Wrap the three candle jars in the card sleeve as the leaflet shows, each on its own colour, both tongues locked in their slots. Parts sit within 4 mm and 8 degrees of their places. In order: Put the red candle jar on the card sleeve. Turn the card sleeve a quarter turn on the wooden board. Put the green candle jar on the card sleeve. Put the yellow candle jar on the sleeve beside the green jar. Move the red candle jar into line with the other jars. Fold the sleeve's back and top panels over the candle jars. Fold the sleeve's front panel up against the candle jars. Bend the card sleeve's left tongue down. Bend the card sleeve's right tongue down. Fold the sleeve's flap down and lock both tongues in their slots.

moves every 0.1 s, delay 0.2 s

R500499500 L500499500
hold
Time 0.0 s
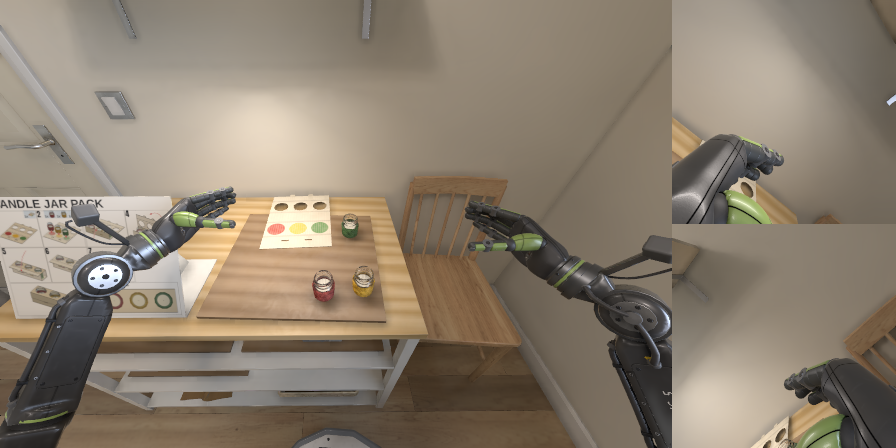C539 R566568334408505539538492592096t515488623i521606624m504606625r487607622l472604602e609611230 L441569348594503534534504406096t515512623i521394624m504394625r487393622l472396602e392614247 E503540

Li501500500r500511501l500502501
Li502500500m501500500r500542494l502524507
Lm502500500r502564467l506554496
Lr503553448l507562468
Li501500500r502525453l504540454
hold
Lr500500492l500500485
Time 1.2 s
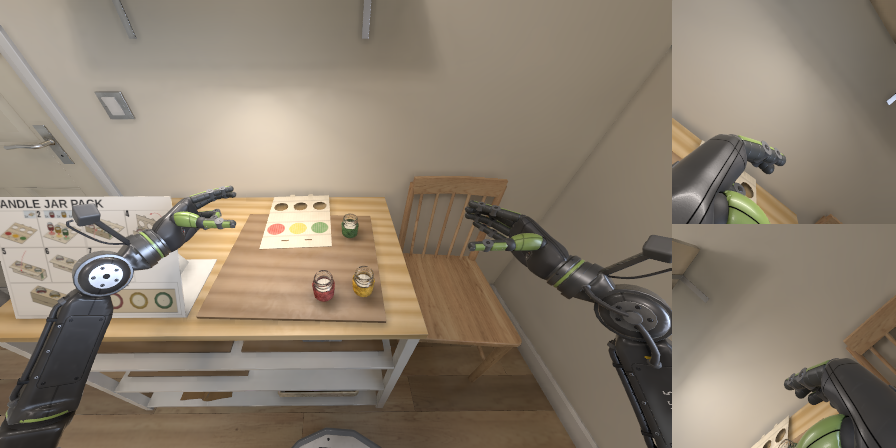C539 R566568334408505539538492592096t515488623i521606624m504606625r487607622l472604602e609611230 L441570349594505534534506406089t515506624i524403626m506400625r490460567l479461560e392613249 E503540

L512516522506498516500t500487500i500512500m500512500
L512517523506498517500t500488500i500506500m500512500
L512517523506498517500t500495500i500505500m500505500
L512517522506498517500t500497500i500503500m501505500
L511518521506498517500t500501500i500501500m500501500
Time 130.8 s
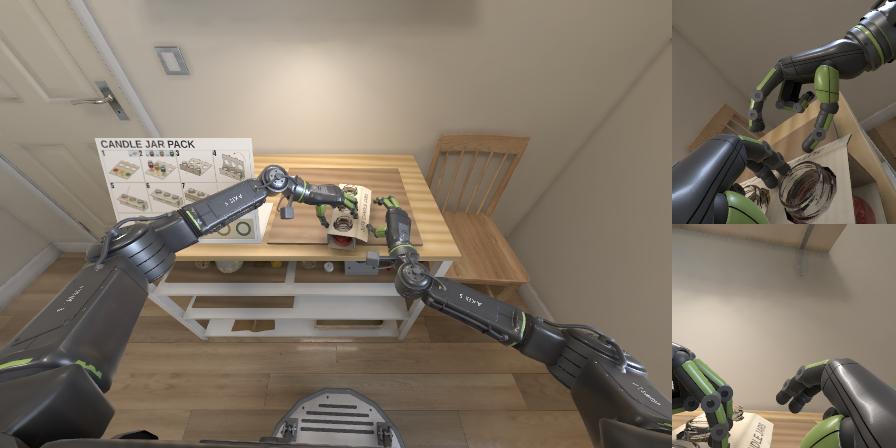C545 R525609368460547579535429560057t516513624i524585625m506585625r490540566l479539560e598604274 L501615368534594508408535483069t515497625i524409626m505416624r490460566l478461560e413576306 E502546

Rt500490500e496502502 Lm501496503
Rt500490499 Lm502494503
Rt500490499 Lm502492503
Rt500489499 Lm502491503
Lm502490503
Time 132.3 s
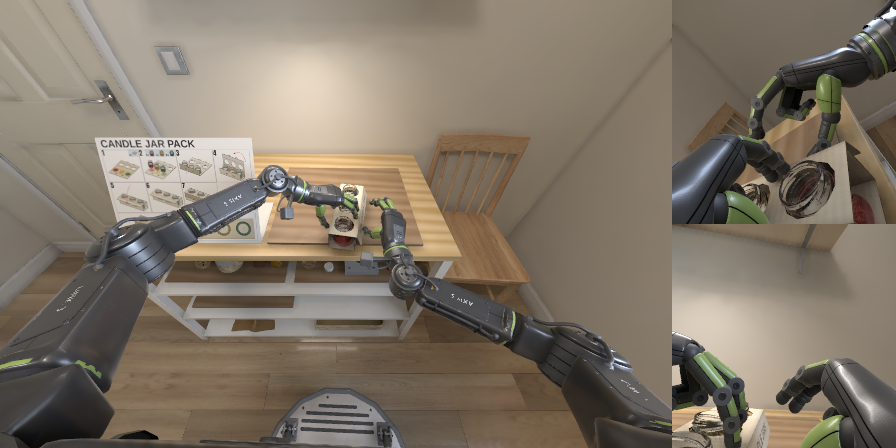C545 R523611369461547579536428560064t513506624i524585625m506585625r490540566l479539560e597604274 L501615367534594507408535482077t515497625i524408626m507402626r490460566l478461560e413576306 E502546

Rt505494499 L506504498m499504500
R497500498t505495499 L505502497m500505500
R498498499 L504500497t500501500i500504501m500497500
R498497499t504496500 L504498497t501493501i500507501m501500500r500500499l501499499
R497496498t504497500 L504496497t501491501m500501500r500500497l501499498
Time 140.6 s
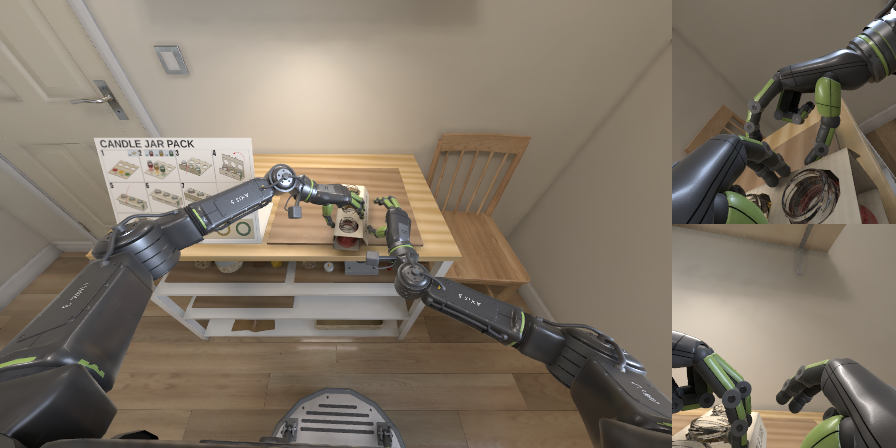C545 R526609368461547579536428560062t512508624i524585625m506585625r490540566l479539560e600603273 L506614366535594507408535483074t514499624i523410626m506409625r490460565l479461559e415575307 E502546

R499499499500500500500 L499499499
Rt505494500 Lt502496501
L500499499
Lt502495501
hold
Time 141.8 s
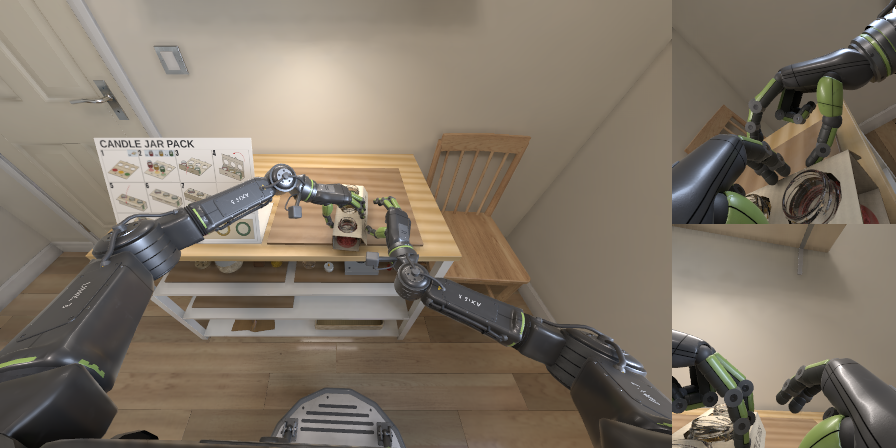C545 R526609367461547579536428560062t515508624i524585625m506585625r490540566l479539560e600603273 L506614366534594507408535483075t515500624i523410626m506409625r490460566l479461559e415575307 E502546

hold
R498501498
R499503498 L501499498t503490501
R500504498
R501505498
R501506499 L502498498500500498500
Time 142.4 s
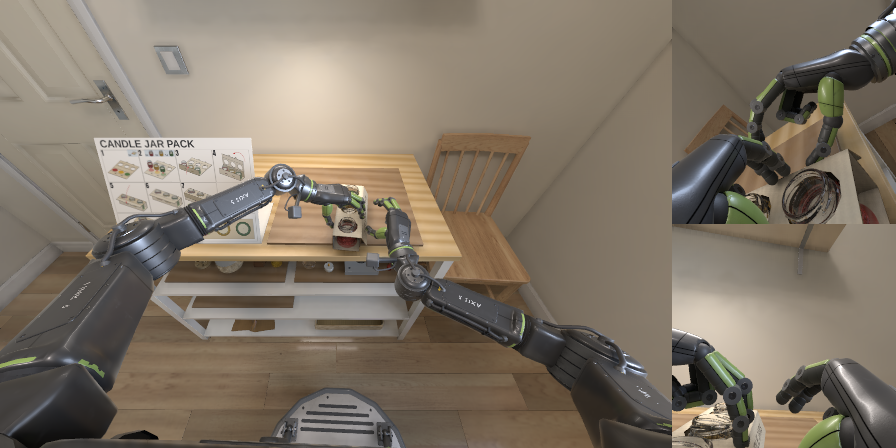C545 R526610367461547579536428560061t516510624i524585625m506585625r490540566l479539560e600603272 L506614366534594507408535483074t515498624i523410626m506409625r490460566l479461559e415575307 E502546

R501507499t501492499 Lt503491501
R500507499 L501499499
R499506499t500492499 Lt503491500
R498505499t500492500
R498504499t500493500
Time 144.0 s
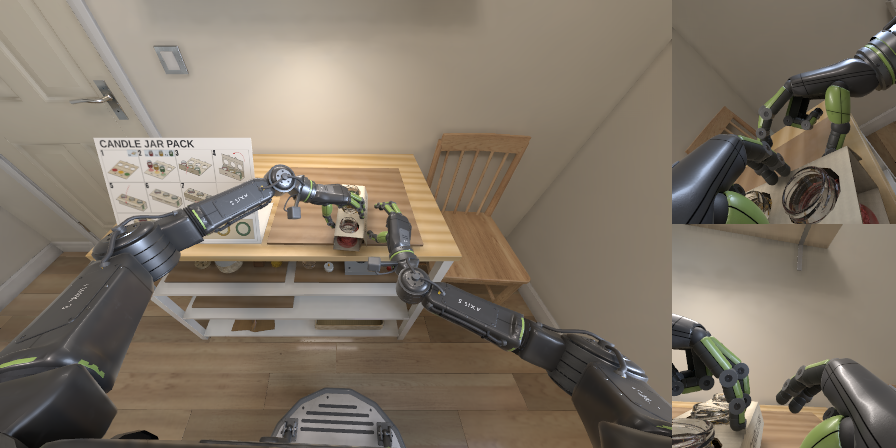C545 R527613367460547579535429560064t513506624i524585625m506585625r490540566l479539560e600604271 L506614366535593507408536483071t515496624i523410626m506409625r490460566l479461559e415575306 E502546

Rt505501501
hold
Rt505501500
hold
R498497499t505501500 L500498499
Lt500496501
R498496500t506500500
R498496500 L500498499
R497496500 L499498499
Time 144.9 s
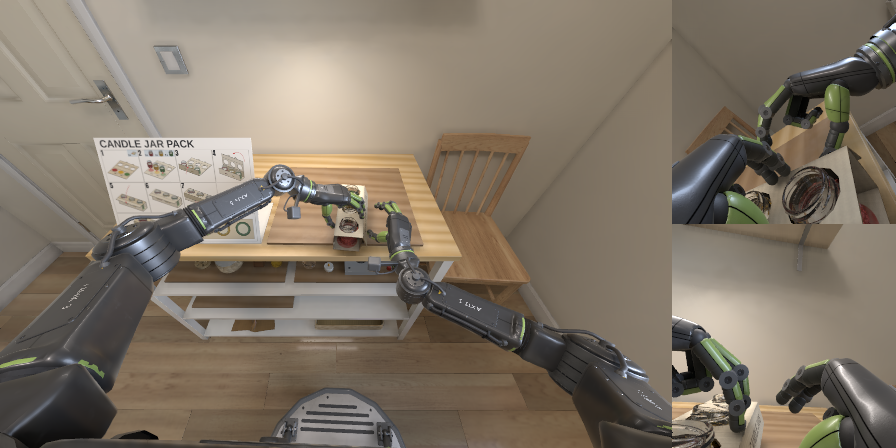C545 R527613367460547579535429561062t514508624i524585625m506585625r490540566l479539560e600604271 L506614366536593507408536483072t515497624i523410626m506409625r490460566l479461559e415575306 E502546

R497496500t505500500 Lt501495500
R497496499
R498496499t505501500
hold
hold
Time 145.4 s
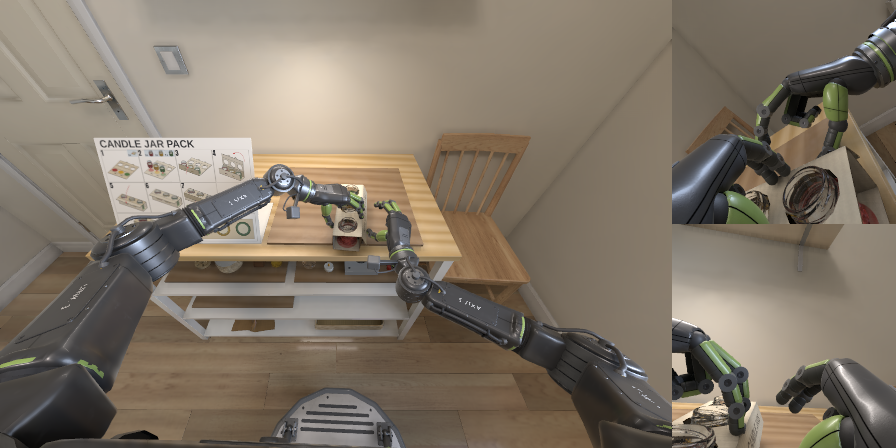C545 R527612367461547579535429561063t515508624i524585625m506585625r490540566l479539560e600604271 L505614366536593507408536483073t515498624i523410626m506409625r490460566l479461559e415575306 E502546

hold
R497497499
L501499499
R496498500 Lt502494500
R495498500
R495498500
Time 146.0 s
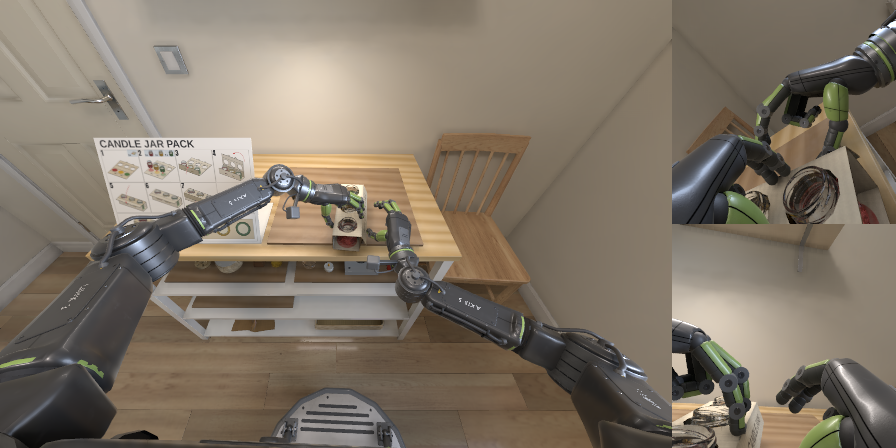C545 R526612367461547579535429560062t515508624i524585625m506585625r490540566l479539560e599604271 L505614366536593507408536483073t515498624i523410626m506409625r490460566l479461559e415576306 E502546

R495498500
R495498499 Lm500499500
R496498499t506501501 L502499498
R496498499
Lt502493501
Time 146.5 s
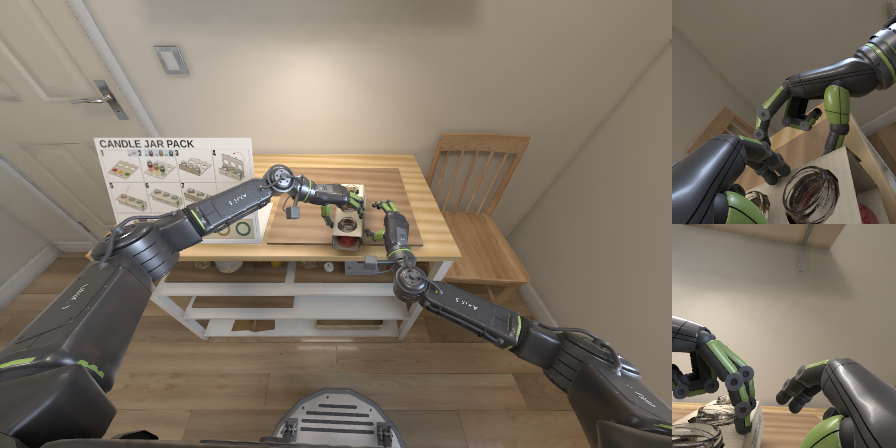C545 R525612367461547579535429561062t515508624i524585625m506585625r490540566l479539560e599605272 L505614366536593507409537483074t515498624i523410626m506409625r490460566l479461559e415576306 E502546

Li500500499
hold
hold
R498498500
R497499500 L502500499500500501500t503492500
L502500499500500502500m500501500
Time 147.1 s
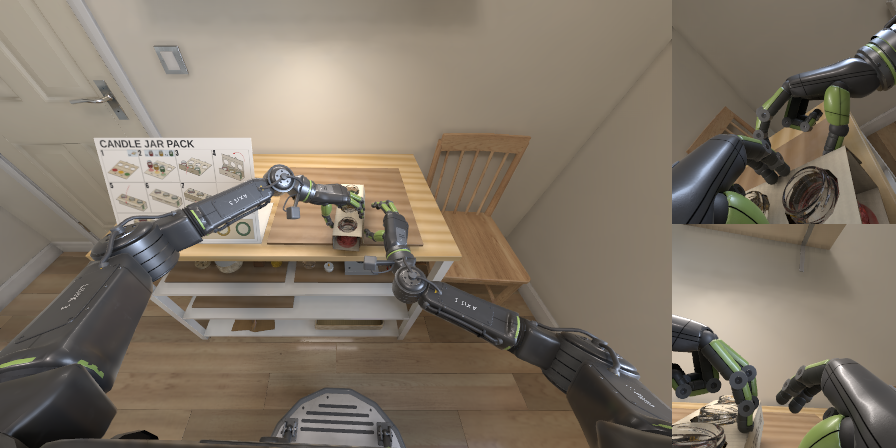C545 R525613367461547579535429561062t515508625i524585625m506585625r490540566l479539560e598605272 L505614366536593507408536483073t515498624i524410625m506409625r490460566l479461559e415575306 E502546

R497499500t506501499e498499504 L502501499
R496499500 L502501499499500501500
R496499500 L503501499499499502500
R495499499t506501500 L503501498t503493501
R495498499 L503501498500500501500
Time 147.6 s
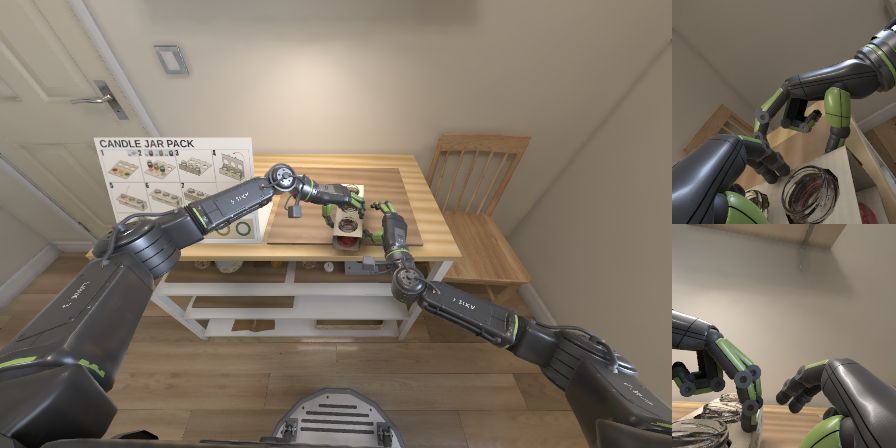C545 R524613368461547579535428560063t515507624i524585625m506585625r490540566l479539560e598605272 L506614366533594506407533482073t515497624i524410625m507408625r490460566l479461559e416574307 E502546

R496498499
R496498499 L503501498500500501500m499502501
hold
R496497500t507501501
Lt503491501
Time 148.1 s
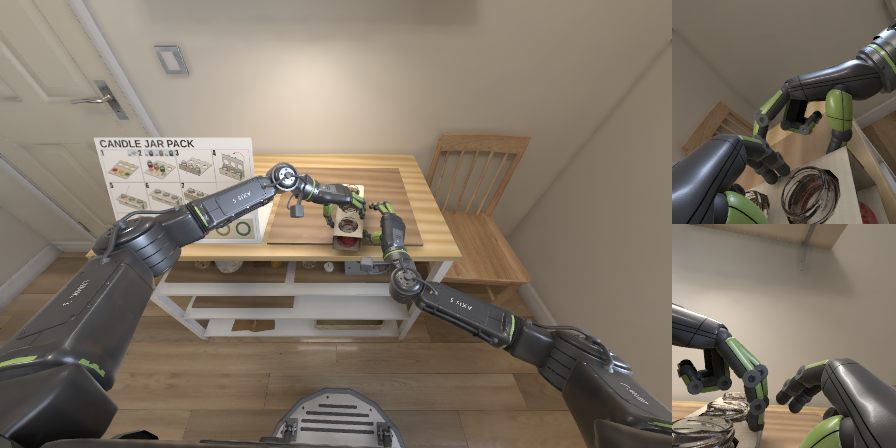C545 R523614368461547579535428560062t514509624i524585625m506585625r490540566l479539560e597605273 L506614366531595507407532482074t515498624i524410625m506409625r490460566l479461559e416574308 E502546

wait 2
Rt508501500
Lt503490501
hold
Rt509500500
L501501498500500498500t503490500
R498498499 L500499498500500496500
R500498499 L497497499500500495500t503490500m500501500
R502497499 L496494499501500495500
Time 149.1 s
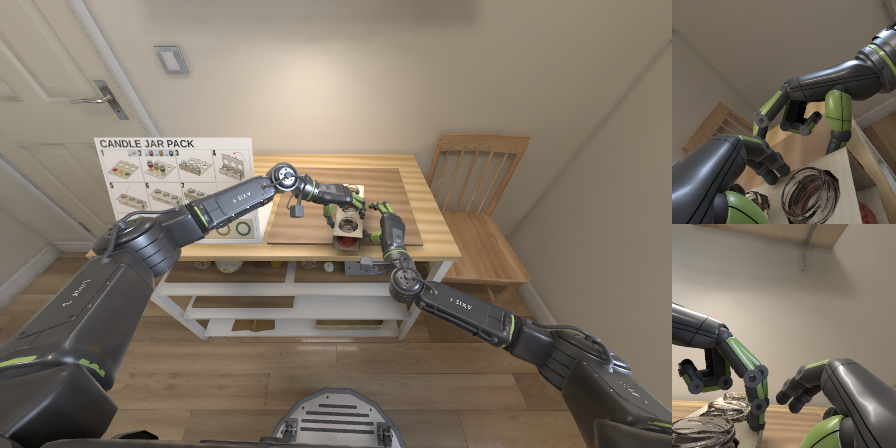C545 R523614368461547579535428561062t514508624i524585625m506585625r490540566l479539560e597605273 L506614366533594507407534483073t515497625i524410625m506409626r490460566l479461559e415575307 E502546

R505495497 L494491499501500496500m501499499
R507492495t506501501 L494487500500500497500
R507487496497501499500t503501501 L493484503t501497500
R507481497492501496500t501502500 L491481508t500501500
R508474496488501494500t499503500e514475512 L488481515t498506500
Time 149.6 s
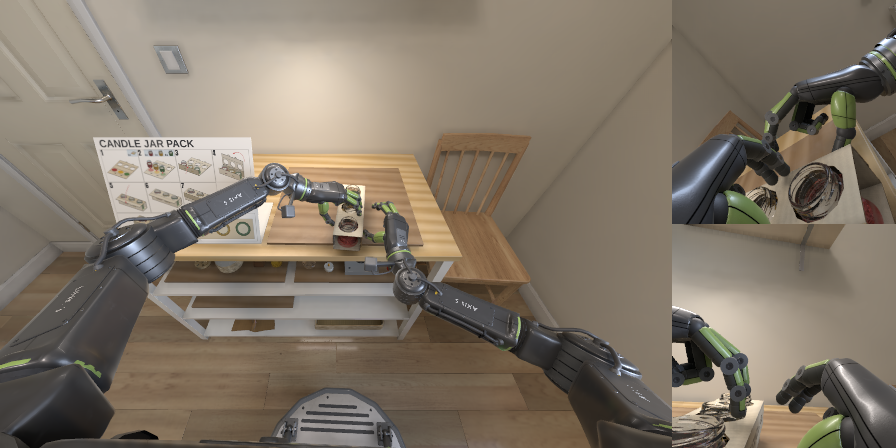C545 R526612366461548578535429561064t521506625i524585625m506585625r490540566l479539560e600603271 L503610366539592507410540483064t517489625i524410625m507409625r490460566l479461559e412575306 E502546

R508470495487501493500t498503500e514470515 L488482521500499501500t498508500
R506475495488500494500t496501500e511473514 L489486524
R505482496490500496500t495500500 L489489525500500501500
R502490497494500498500 L491493521
L493495517500500501500
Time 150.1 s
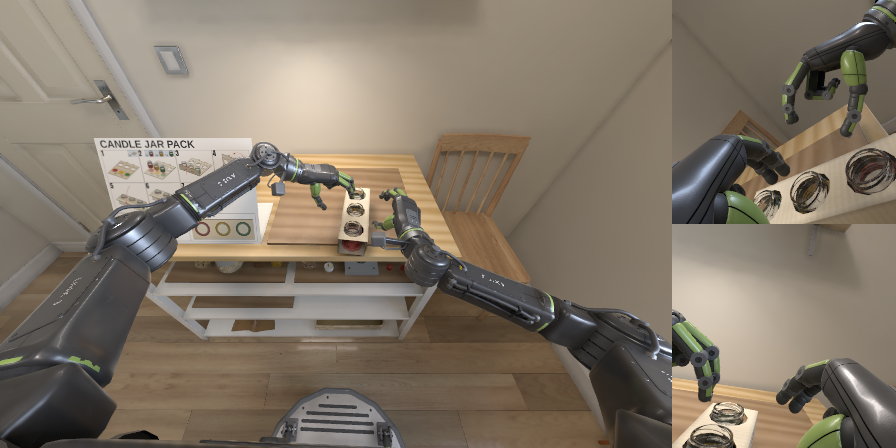C545 R530601364467565568530439573061t519509625i524585625m506585625r490540566l479539560e606592277 L498602376538592508410539482071t516496625i524410625m507409625r490460566l479461559e416570308 E502546

L495498510
R500499499 L497498504
L499499501
hold
hold
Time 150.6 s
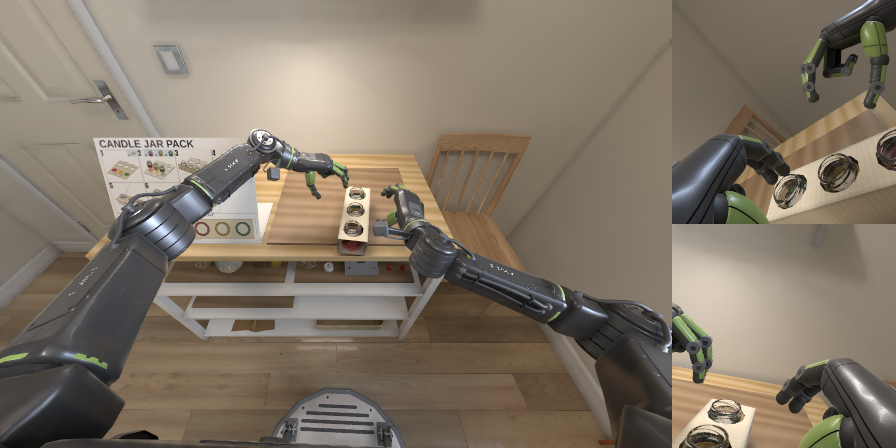C545 R530599364468570564529442576061t516509625i524585625m506585625r490540566l479539560e606589278 L494601384537593507409538482072t516497625i524410625m507409625r490460566l479461559e423567311 E502546

hold
L499502490
L499506481
L498511473
L498513467500500500500
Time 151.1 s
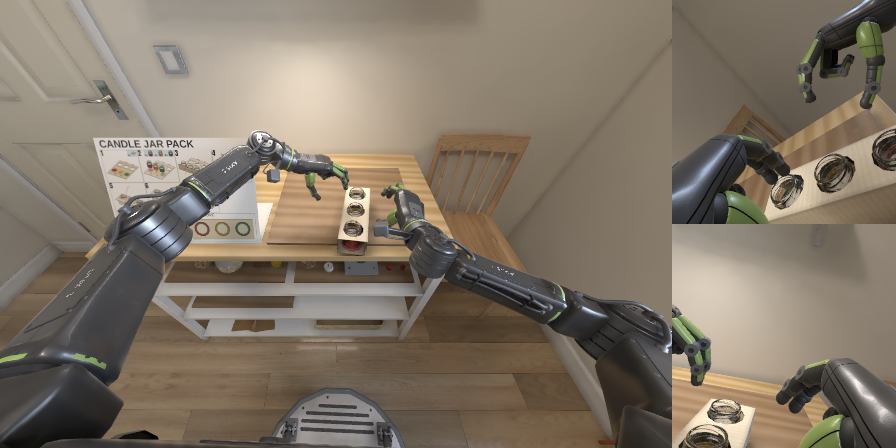C545 R530599364468569565529442576061t516509625i524585625m506585625r490540566l479539560e606590278 L494602382537593507409538482072t516497625i524410625m507409625r490460566l479461559e422568311 E502546

L499515467
L500516472
L500517481
L500516489
L500512495
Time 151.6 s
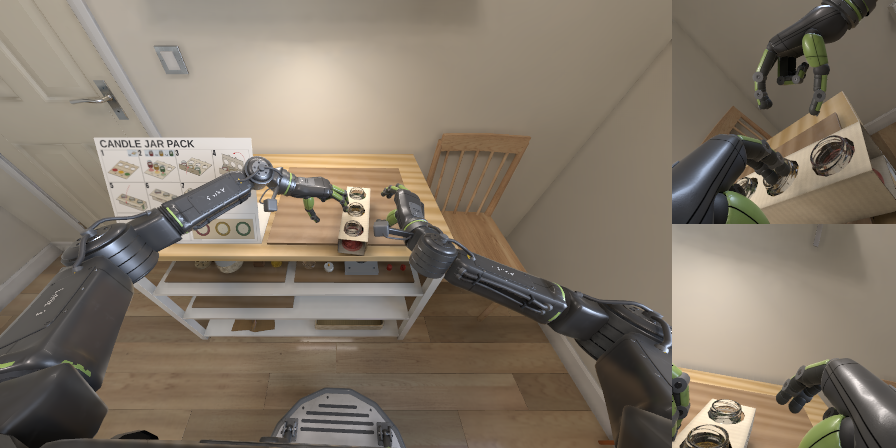C545 R531599364468569565529442576061t516509625i524585625m506585625r490540566l479539560e607590279 L494611366537593507409538482072t516497625i524410625m507409625r490460566l479461559e407575303 E502546

L500507498
L500505499
L500504499
L501505499
L502505499m499501501
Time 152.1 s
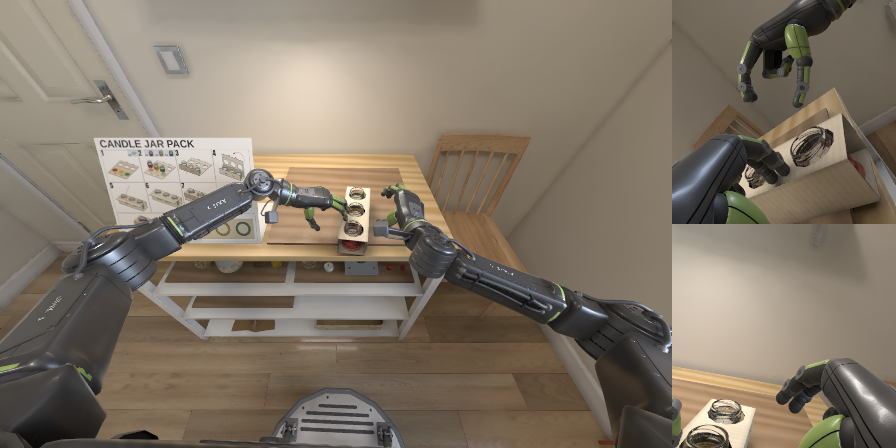C545 R530599364468569565529442576061t516509625i524585625m506585625r490540566l479539560e607590279 L494615365538592507409538482073t516497625i524410625m507409624r490460566l479461559e406577302 E502546

Li500500501
Lm499501502
hold
hold
Lm499500502
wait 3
L502506498
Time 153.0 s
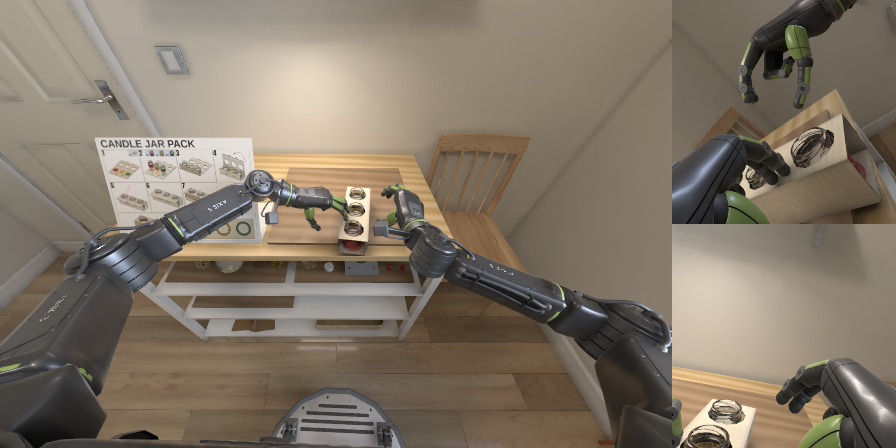C545 R531599364468569565529442576061t516509625i524585625m506585625r490540566l479539560e607590279 L495615365539592508410540483073t516497625i523409626m506409625r490460566l479461559e407578302 E502546

L502507498
L503507497
hold
L503507498
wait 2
Lm500500501
hold
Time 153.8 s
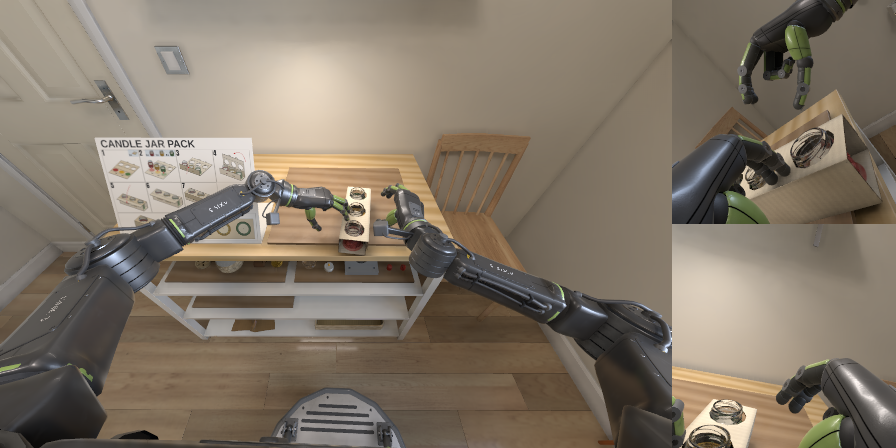C545 R531599364468569565529442576061t516509625i524585625m506585625r490540566l479539560e607590279 L495615365539592508410540482073t516497625i524409626m506409625r490460566l479461559e407578302 E502546

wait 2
L501506498
L500505498
L499503499i500500499
L499502499m501501501
L500500500m501502500
L500498499
R500498498t499493499i500507500m500507500 L499496499m500503500
R501495493t499489499i500511500m500511500 L497491499
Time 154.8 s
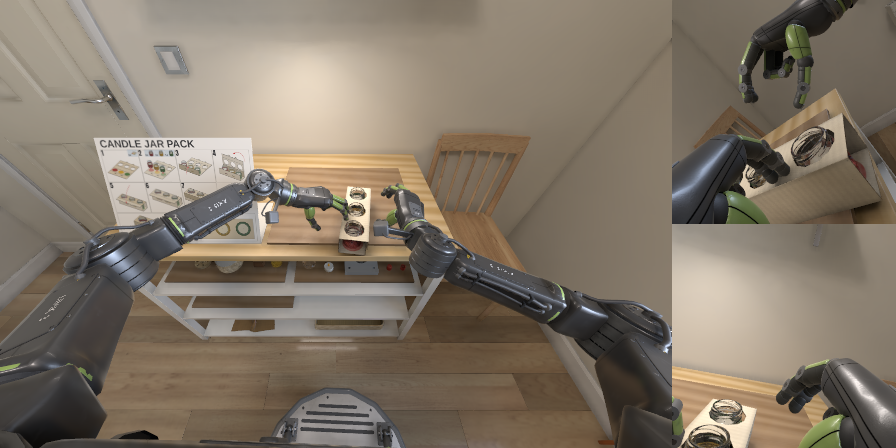C545 R530599364468569565529442576061t516509625i524585625m506585625r490540566l479539560e607590279 L495615365538592507409539482073t516497625i524409625m507408626r490460566l479461559e407577302 E502546

R502492487t500490500 L496485500t499506500i500494501m499495500
R502491485t500494500m500505500 L493481505t499511500i500490501m499489500
R502490485 L489479512i500491500
R502490485 L485474519m500494499
R502492487 L482471522
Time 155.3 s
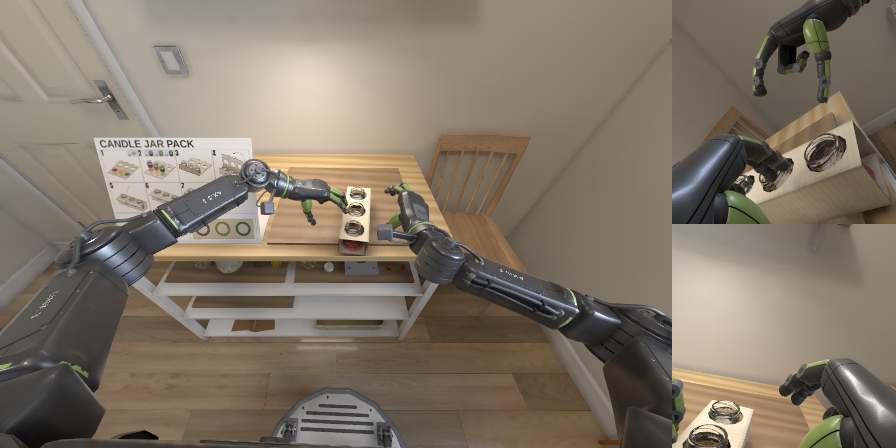C545 R531596359468569565529442576083t515498624i524596625m506596625r490540566l479539560e608589277 L492609367537593507409538482088t515505625i524401626m506403626r490460566l479461559e406574303 E502546

R501495492 L484473519
L488479514
R500499499 L494488507
hold
L500499499
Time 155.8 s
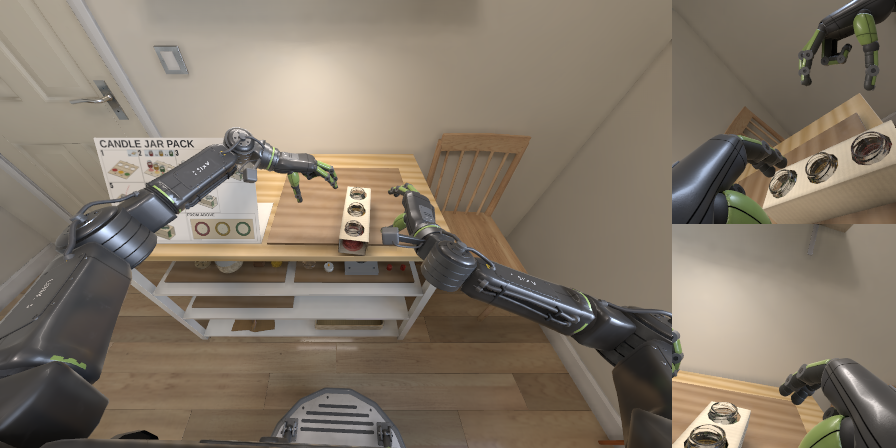C545 R532593354468569565529442576083t515498624i524596625m506596625r490540566l479539560e610588275 L484596377537593507409538482094t514508624i524399625m506399625r490460566l479461559e409567306 E502546

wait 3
R500508504502500500500 L503505494
R500518510504500501500e497509496 L507513487
R500528514506500503500e495514494 L511520480
R501533517507500503500 L513524477
R501534517507500503500 L512526479
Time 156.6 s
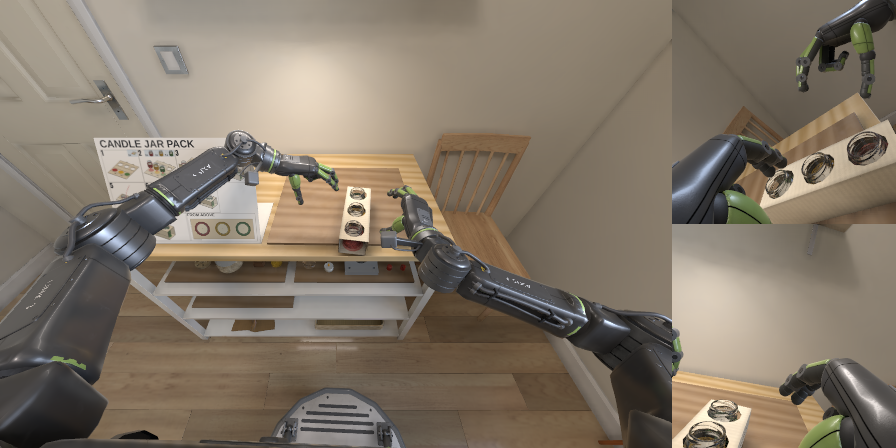C545 R532599358467566567530439574083t515498624i524596625m506596625r490540566l479539560e609591273 L486600373537593507409537482094t514508624i524399625m506399625r490460566l479461559e407570304 E502546

R500530516506500503500 L510524483
R495523514504500502500 L506520488
R492515511 L503517493
R492508507501500500500 L501511497
R493503503e494501506 L501507498
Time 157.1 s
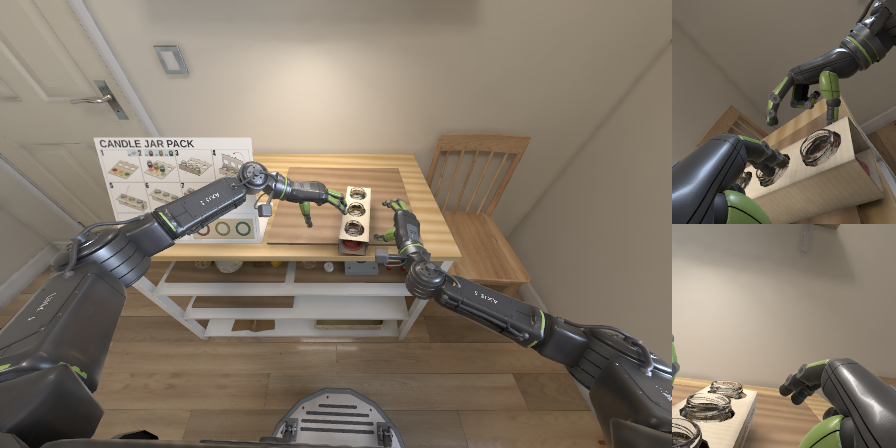C545 R532614367464558573532434568083t515498624i524596625m506596625r490540566l479539560e604600271 L491612365537593507409537482094t515508624i524399625m506399625r490460566l479461559e404575301 E502546

R495500501 L500504499
R496498500 L500504499
L500504499
L501504499m500500501
L502504499
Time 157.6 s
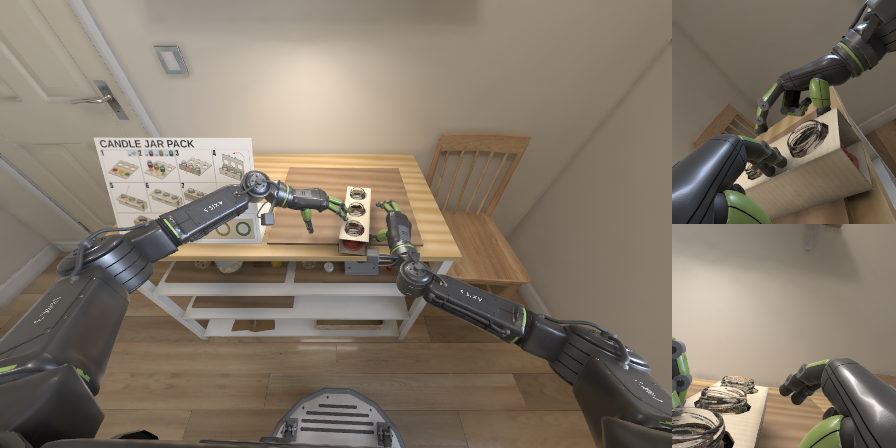C545 R528616369464557574532433567083t515498624i524596625m506596625r490540566l479539560e600602274 L492616364538592507409538482094t515508624i524399625m506398625r490460566l479461559e405578301 E502546

L502504498i500501501m500501501
R500500500 L503504498
hold
R500499499 L503504498m500500501
L504504498
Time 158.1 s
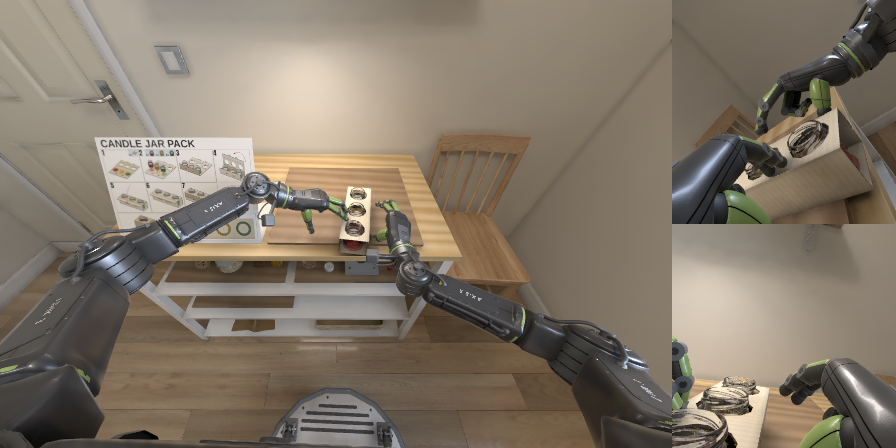C545 R528616370465557574532433567083t514498624i524596625m506596625r490540566l479539560e600602274 L492616364539592508410539482094t515508624i524399626m506399625r490460566l479461559e405578301 E502546

Lm500500501
Lm500501501
Li500500499
hold
hold
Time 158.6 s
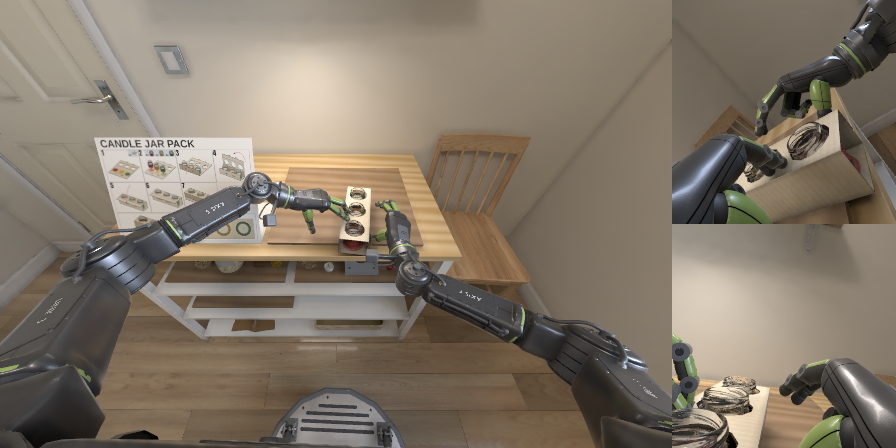C545 R528616369464557574532433567083t514498624i524596625m506596625r490540566l479539560e600602274 L493616364539592508410539482094t515508624i524399626m506398625r490460566l479461559e406578301 E502546

Lm500502501
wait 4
Li501501501m500503501
hold
hold
hold
L501505498
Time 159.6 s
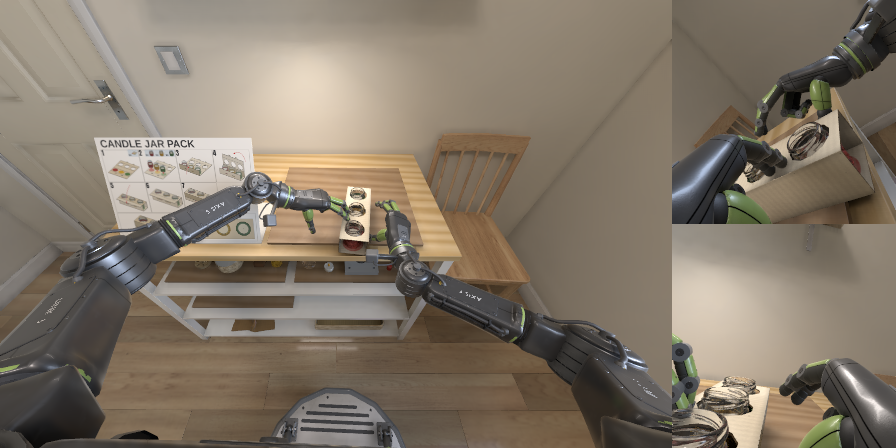C545 R528616369464557574532433567083t515498624i524596625m506596625r490540566l479539560e600602274 L493616364539592508410539482094t515508624i524399626m506398625r490460566l479461559e406578301 E502546

R499499499
L501506498m500504500
R498499500 L502507498
hold
Rt502499500 L502506498i499500500
Rt503499500 L502506498
Rt504499500 Lm501503502
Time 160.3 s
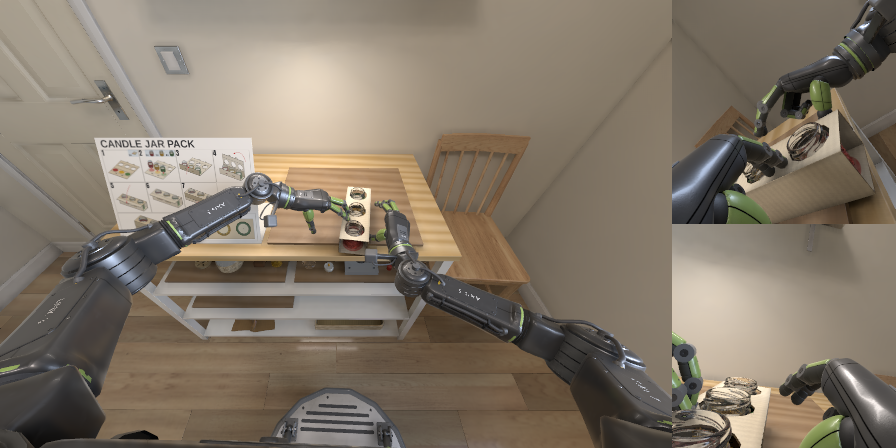C545 R528616370465557574532433567083t513498624i524596625m506596625r490540566l479539560e600602274 L494617365539592508410540482094t515508624i524399626m506399625r490460566l479461559e406579301 E502546

hold
Rt505499500
hold
Li500500499
Rt505499501
Rt506499501
Li501500500
Lm500504501
R499500499t506498500 L500506498i500500501
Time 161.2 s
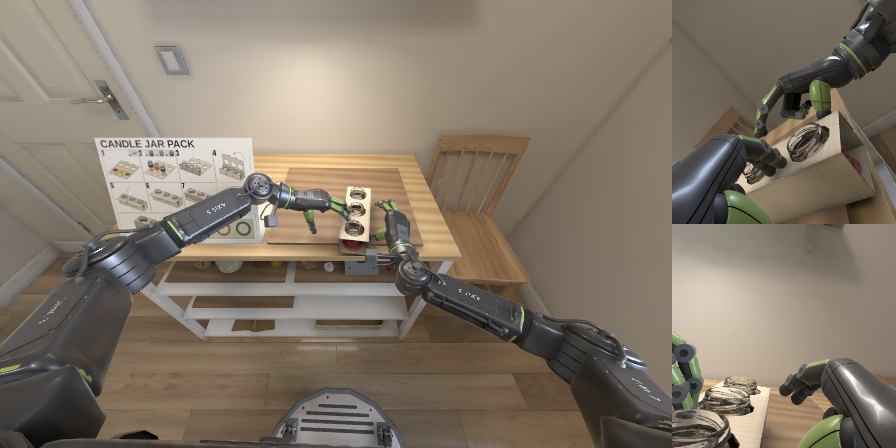C545 R528616370465558574532433567083t514498625i524596625m506596625r490540566l479539560e600602274 L494617365539592508410540482094t515508624i524399625m507398625r490460566l479461559e406579301 E502546

R500500499 L499505498
R500499499t506498499 L498505498
R501499499 L498504498
R501499499 L498504498
Rt503498499 L498504499m500506501
Li500502500
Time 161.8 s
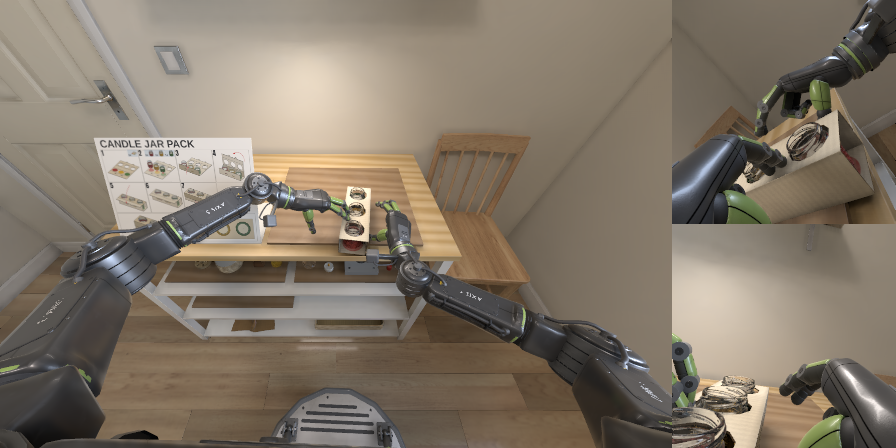C545 R528616369465557574532433567084t517497624i524596625m506596625r490540566l479539560e600602274 L493617364539592508410540482095t515508624i524398625m506397625r490460566l479461559e406578301 E502546

Rt502499500
Rt501499500 Lm500507501
hold
Rt500500501 Li500502501m499508501
hold
Lm499509501
Rt499500500 Li500503501
hold
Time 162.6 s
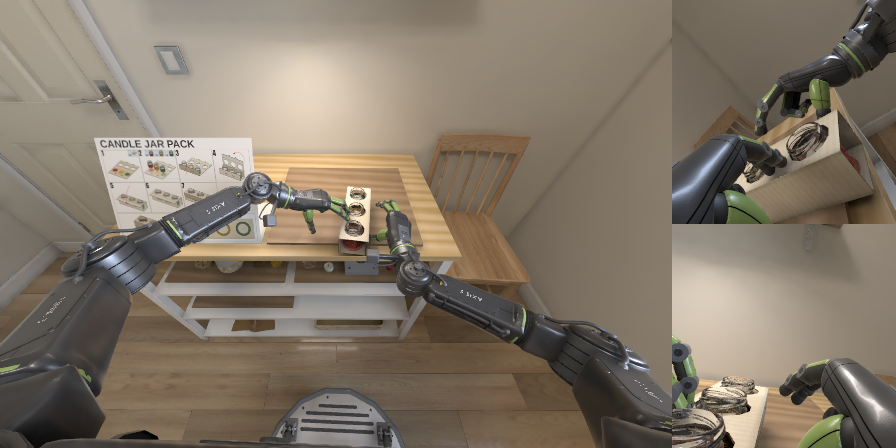C545 R528616369464557574532433567084t516497625i524596625m506596625r490540566l479539560e600602274 L493617364539592508410539483095t515508624i524399626m506397625r490460566l479461559e406578301 E502546

Lm500509501
hold
Rt499501500 Lm500510500
hold
R502498498 L498504498
R508495495 L498503498i500502500
R511489492 L498502498m500509501
R509484490498501499500 L498501499m500509501
R505478487496501498500 L498499499
R502472483495501497500e511483504 L498497499
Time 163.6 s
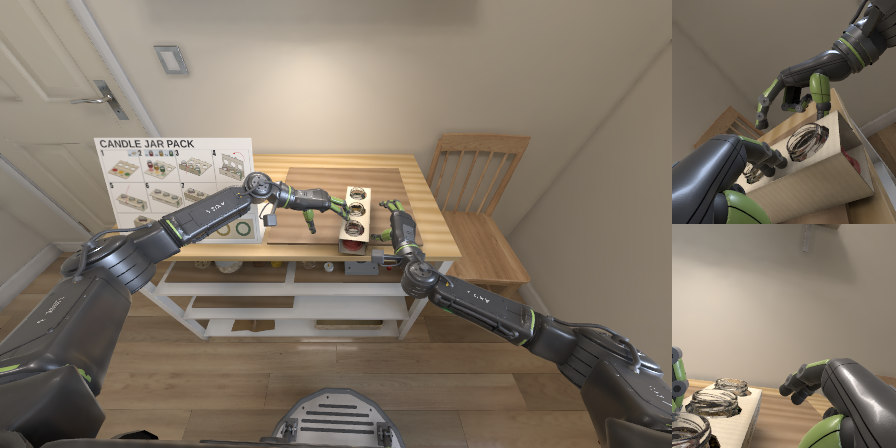C545 R531614367464557574532433567083t515498625i524596625m506596625r490540566l479539560e603600272 L493616364538592507410539483093t515508624i524399625m506399625r490460566l479461559e406578301 E502546

R500468481494502497500e510481507 L496493499i500499500
R500468481494502497500e507483508 L494487499m500503501
R500473483495501497500 L494484502m500496500
R500479486496501498500 L495484507m500493500
R500485491497501499500 L493484513m500493499
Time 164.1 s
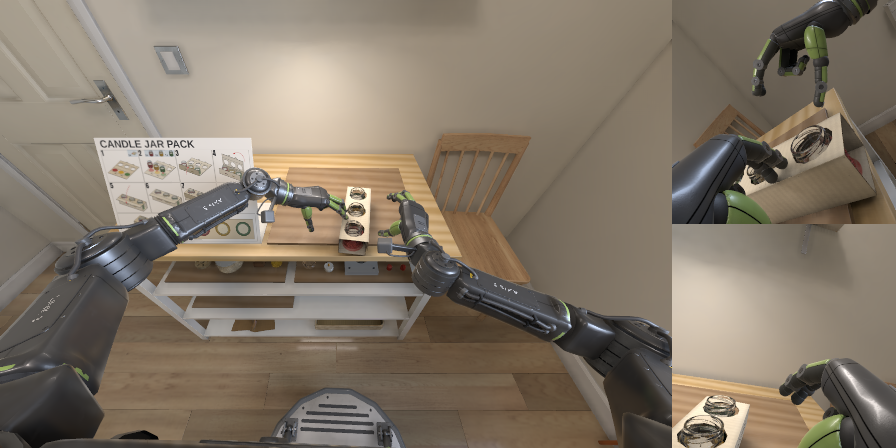C545 R533598357470567568531439573083t515498625i524596625m506596625r490540566l479539560e609591274 L492612364537593507409538482090t515508624i524399625m506407626r490460566l479461559e404575301 E502546

R500493496 L491481518
L490479520
L489477520
L490480517
L493484513
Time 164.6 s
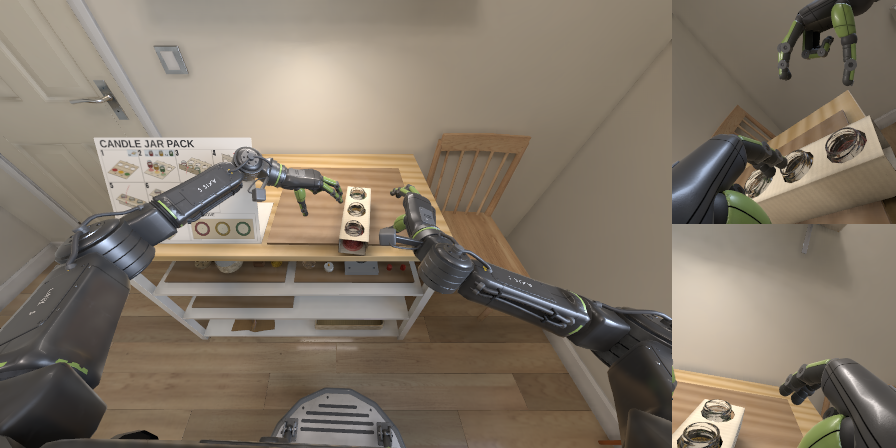C545 R533594354472570566531442575083t515498625i524596625m506596625r490540566l479539560e609589275 L488604372537593507409538482094t514508624i524399625m506399625r490460566l479461559e408571304 E502546

L496490508
L498496503
hold
R500499499
hold
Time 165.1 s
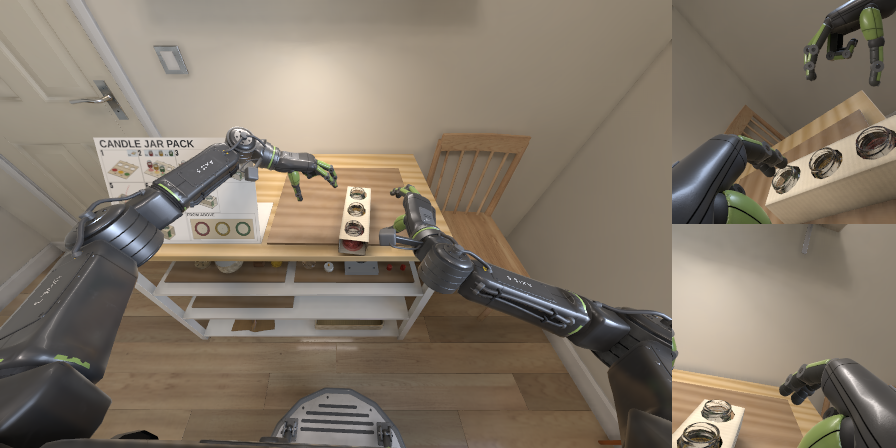C545 R533594354471570566531442575083t515498625i524596625m506596625r490540566l479539560e609589275 L484597379537593507409538482094t514508624i524399625m506399625r490460566l479461559e412567307 E502546

hold
hold
hold
hold
hold
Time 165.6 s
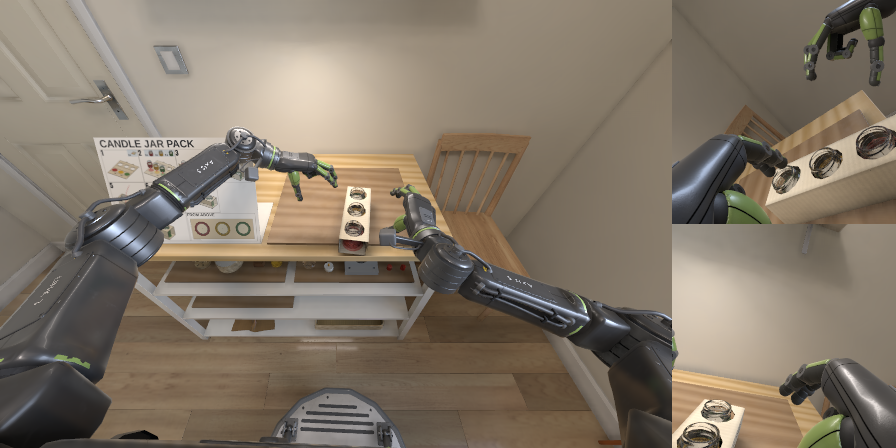C545 R533594354471570566531442575083t515498625i524596625m506596625r490540566l479539560e609589275 L484597379537593507409537482094t514508624i524399625m506399625r490460566l479461559e412567307 E502546

hold
hold
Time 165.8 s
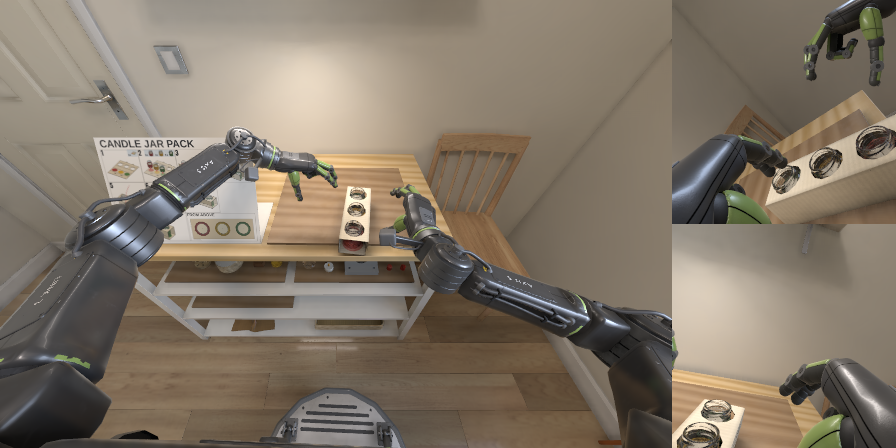C545 R533594354471570566531442575083t515498625i524596625m506596625r490540566l479539560e609589275 L484598379537593507409537482094t514508624i524399625m506399625r490460566l479461559e412567307 E502546

hold
hold
L500498499
done
